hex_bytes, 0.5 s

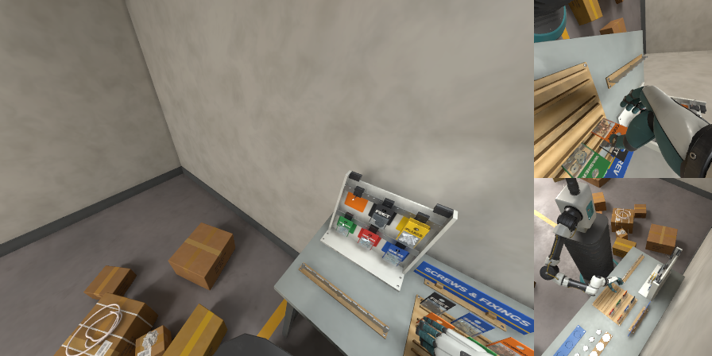R 468 649 121, 43 76 48, -85 17 49, 58, tips 15 10 124, 21 83 125, 4 84 125, -12 84 122, -28 86 110. Base. Camera 751, 0 60 80, 100 0 0

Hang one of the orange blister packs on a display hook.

7FC7F1972800800800632800800800800800800800800800800800800800800800800800800
